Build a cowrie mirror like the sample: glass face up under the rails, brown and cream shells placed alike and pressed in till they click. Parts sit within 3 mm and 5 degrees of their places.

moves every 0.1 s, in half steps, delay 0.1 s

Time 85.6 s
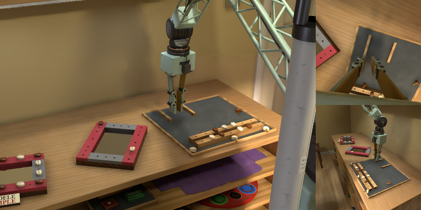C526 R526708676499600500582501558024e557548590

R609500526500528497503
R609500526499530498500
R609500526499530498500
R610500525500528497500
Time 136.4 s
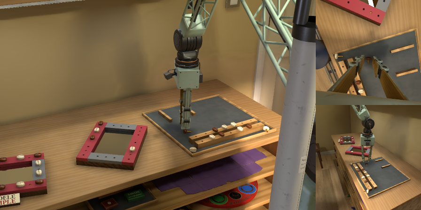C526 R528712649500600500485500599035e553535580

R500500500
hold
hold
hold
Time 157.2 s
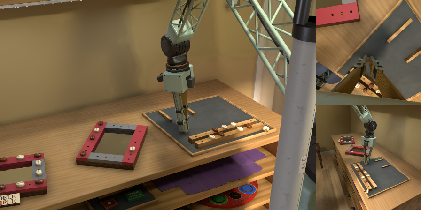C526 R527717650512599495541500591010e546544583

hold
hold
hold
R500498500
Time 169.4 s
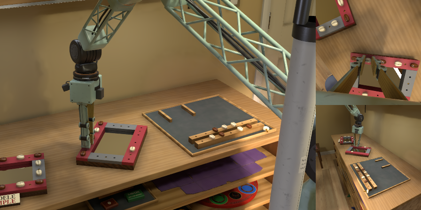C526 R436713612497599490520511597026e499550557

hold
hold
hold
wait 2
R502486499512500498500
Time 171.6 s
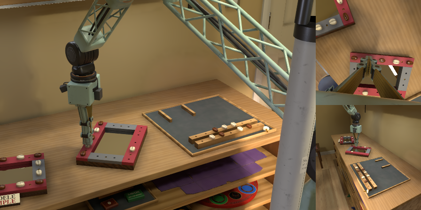C526 R437712611500600500520500598000e498546552

R529482507500506500500
R560474512500514500507
R589480519500520500500
R605494521500524500508
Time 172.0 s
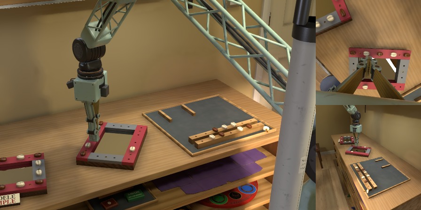C526 R448708614499600500529500596002e505539553

R614500524500526500500
R614500524499526498503
R612500523499524498500
R612500523499524496503
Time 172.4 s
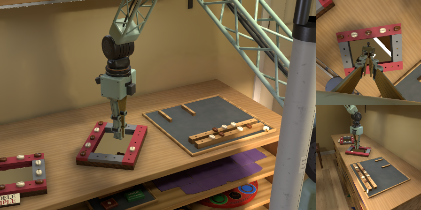C526 R471708619498600500546500589008e518532559

R613498522499524496500
R612500523500524497503
R614500524500526497500
R614500524499526496500
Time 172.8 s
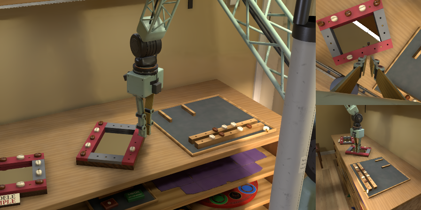C526 R495708624498600501561501579014e532528564

R613500525497526497500
R612500523500524497504
R612500523500524497500
R612500521500524497503
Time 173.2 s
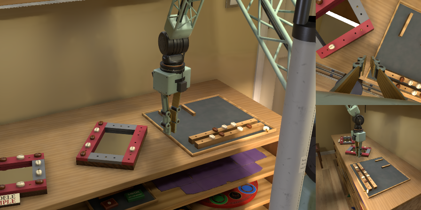C526 R519708629498600500575501566018e547525570

R613500525500526497500
R612500523499526496500
R612500523499524496500
R612502523500524497505
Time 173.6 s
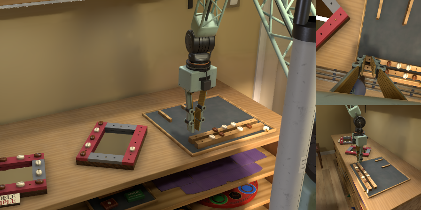C526 R542708635499600500586501551020e562524574

R614500524500526497500
R612500523500526497500
R612500523500524497500
R613500522500524497504
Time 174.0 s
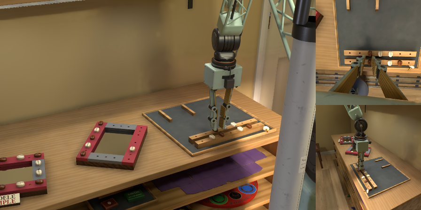C526 R566708640498600500594502535026e578524578

R614500524500524497500
R612500523500526497503
R613500525500526497500
R613502525500524497500
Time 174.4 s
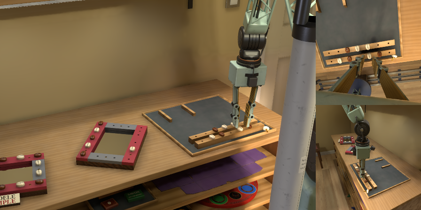C526 R590708645498600500599502517032e594525580

R612502523500524497500
R602502521502522496500
R574508516502516496500
R542514509502510496503
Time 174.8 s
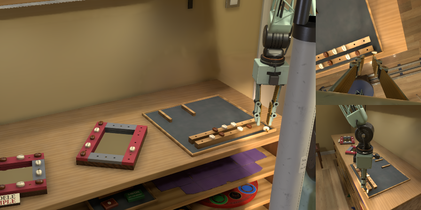C526 R611709650498600500600502501032e608527582

R517516504500504494503
R504512502
R498508501500500497500
hold
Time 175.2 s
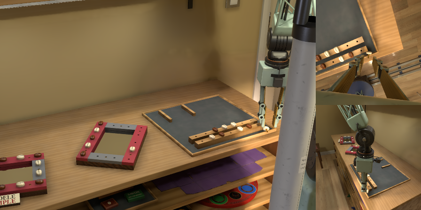C526 R613711650500600500600500499035e608530584

R499502498
hold
hold
hold
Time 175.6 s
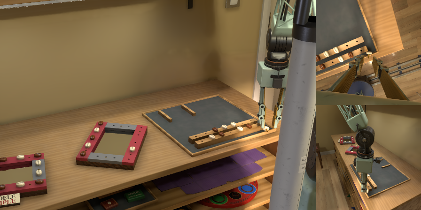C526 R613712650500600500600500499035e608530584

R500500500500500500478
hold
hold
hold
hold
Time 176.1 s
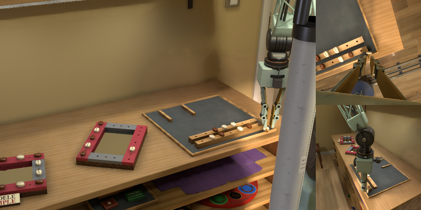C526 R613712650500600500600500499013e608530584

hold
R500502500
R498510501
R498520501
R500524500
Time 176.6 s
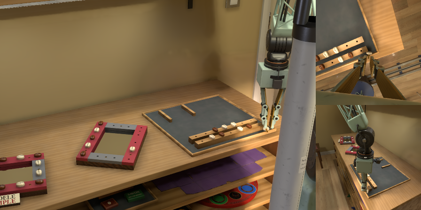C526 R613714650500600500600500499013e608531585

R500520500
R500518500
R500518500
R500512500
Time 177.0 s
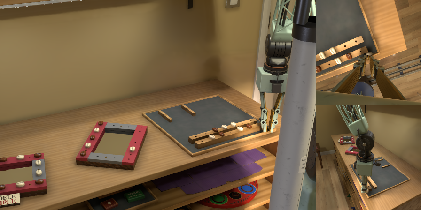C526 R613718650500600500600500499013e608534587

hold
hold
R500500500500500500487
hold
hold
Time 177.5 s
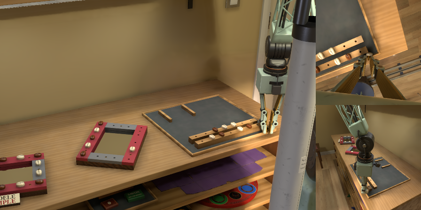C526 R613718650500600500600500499009e608534587

hold
hold
hold
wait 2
R500480500
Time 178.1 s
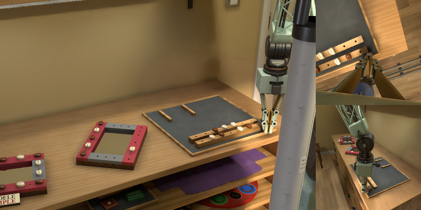C526 R613718650500600500600500499004e608534587

R497458500
R483442499503506500500
R463446500503512500500
R432464497504522499500
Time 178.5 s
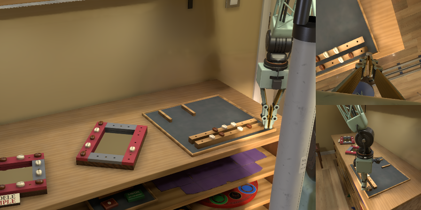C526 R610710650500600502600500496004e606527582

R407484498506532498500
R392498497509536498500
R390500497509536498500
R391500495508536501500
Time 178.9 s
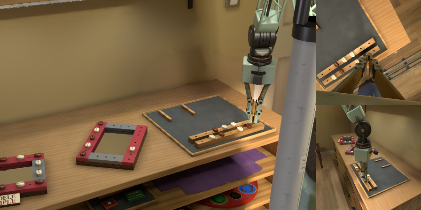C526 R591706649503600506597499474004e590523579

R390500497508536501500
R392498497509536498500
R394500498507536496500
R395500497507536496500
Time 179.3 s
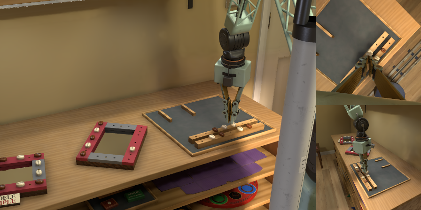C526 R568706648507599512586500449004e572523576

R397500496507536496500
R394500496507536496500
R392502497507536496500
R391502495506536495500
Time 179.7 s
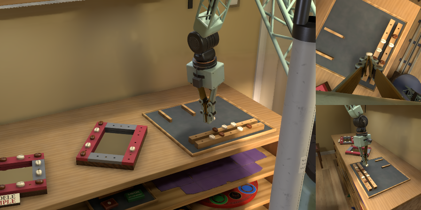C526 R546706647514598513570500428004e554526573

R392502497508536494500
R409520498506530495500
R433542499505522496500
R464556501503512500500
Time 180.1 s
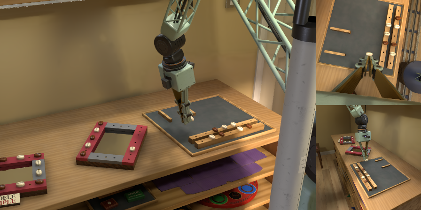C526 R525709646523597513550500414004e537534572

R489550499501504502500
R500536500
R502522499
R502510499500500500500
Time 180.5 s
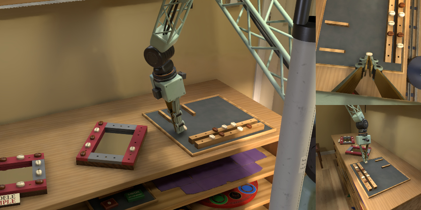C526 R522718646523596513547500412004e534540575

hold
hold
hold
R500500500500500500510
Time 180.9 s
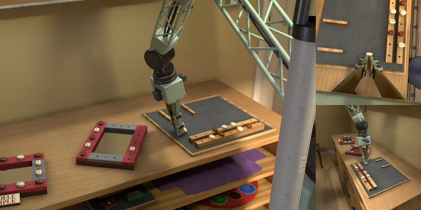C526 R522719646524596513547500412004e534541576

R501500502500500500507
hold
R500500500
R500494500
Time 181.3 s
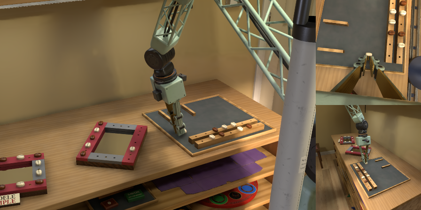C526 R522719646524596513547500412013e534541576

R500476500
R504464502498500504508
R512468505493498514500
R522482510487498522516
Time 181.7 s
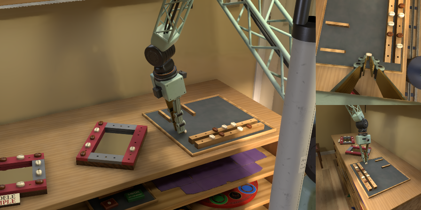C526 R523714646522597512548501412019e538536574

R527492514484498527500
R524492513485498526505
R520496512488498523500
R512498508491498518500
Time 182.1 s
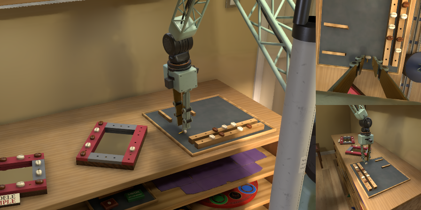C526 R528712649506600503549500413035e551535579

hold
R501498502
hold
R500500500
